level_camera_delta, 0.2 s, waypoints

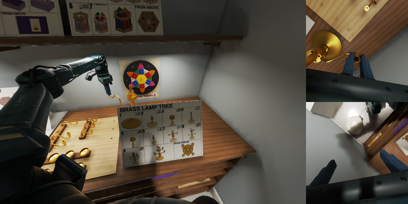R 498 140 32, -1 100 -1, -91 0 42, 110. L -298 341 595, 1 100 1, -66 0 75, 15. Base. Head 25 35. Camera 556, 0 57 82, 100 0 0

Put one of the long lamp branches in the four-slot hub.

R499499500500500500500 L499500500500500500485 B502496466 E499500
